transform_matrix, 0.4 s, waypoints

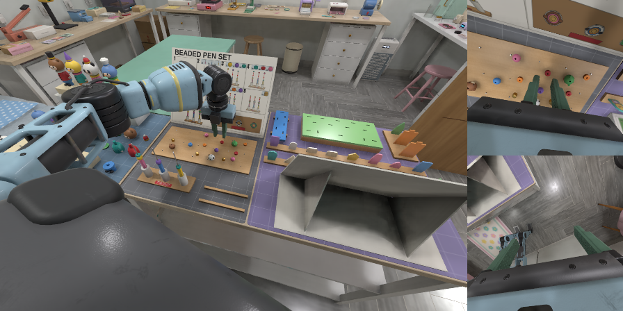R 390 -467 352, 0 0 -100, 0 -100 0, 110. L 616 348 50, -2 0 -100, 27 -96 0, 23. Base. Head 30 48. Camera 184 39 515, 58 33 -74, 50 -87 0
right matrix: 1.000 0.000 -0.001 0.390 0.000 -1.000 0.000 -0.467 -0.001 0.000 -1.000 0.352; gripper: 0.110
left matrix: 0.963 0.268 -0.016 0.616 0.268 -0.963 0.000 0.348 -0.015 -0.004 -1.000 0.050; gripper: 0.023
base: 0.000 0.000 0.000
head: 0.521 0.839

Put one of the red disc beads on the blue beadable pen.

right matrix: 1.000 0.000 0.000 0.389 0.000 -1.000 0.000 -0.467 0.000 0.000 -1.000 0.352
left matrix: 0.964 0.264 -0.007 0.623 0.264 -0.965 -0.001 0.345 -0.007 -0.001 -1.000 0.039
head: 0.519 0.839
